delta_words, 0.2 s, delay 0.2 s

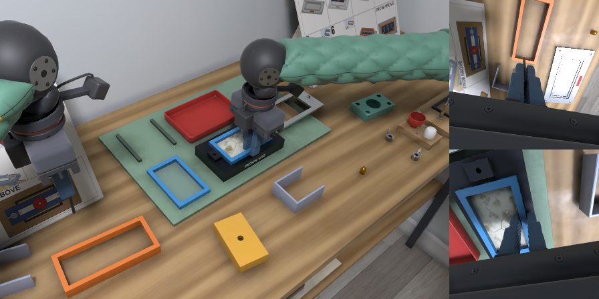R 94 619 637, -1 100 0, 63 0 -77, 12. L -200 469 384, 4 100 2, 53 -1 -85, 4. Base. Camera 667, 4 70 71, 100 -6 0

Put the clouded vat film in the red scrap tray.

R right 1 up 3 tipaway 0 close 12 L right 0 close 4 B500500500
